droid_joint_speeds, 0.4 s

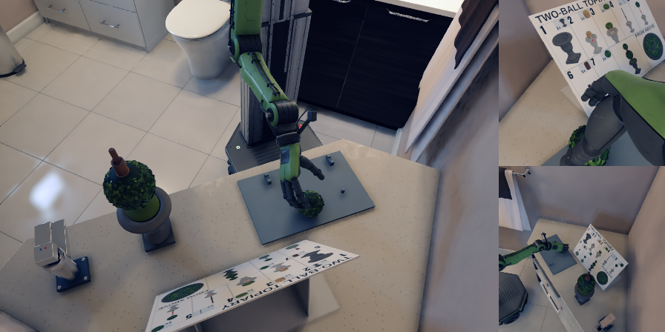R joints 8 11 85 -36 74, 617 -234 117, 59 45 -67, 60 -80 0, 90, tips 15 -6 124, 21 99 125, 4 99 125, -13 100 122. Torso joints 822. Base. Camera 976 -577 896, -52 23 -82, 39 92 1

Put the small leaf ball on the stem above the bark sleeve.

[0.05, -0.04, -0.47, 0.42, -0.05, 0.13, 0.000, 0.017, 0.003, -0.001, -0.009, 0.001, 0.000, -0.005, 0.000, 0.000, -0.014, 0.000, 0.000, 0.000, 0.000, 0.000]
